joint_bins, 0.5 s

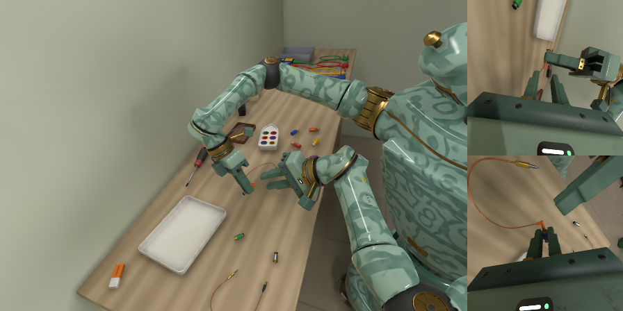R joints -45 126 64 93 164 -105 54, 524 -267 110, -29 35 -89, -15 90 40, 12. L joints 103 -8 -87 107 53 -84 7, 470 -241 134, 56 -67 -49, 32 -37 87, 24. Torso joints 131. Camera 692 239 634, -22 -76 -61, -92 36 -13

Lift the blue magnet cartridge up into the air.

99 121 169 123 126 103 153 0 124 125 129 121 124 131 122 55 127
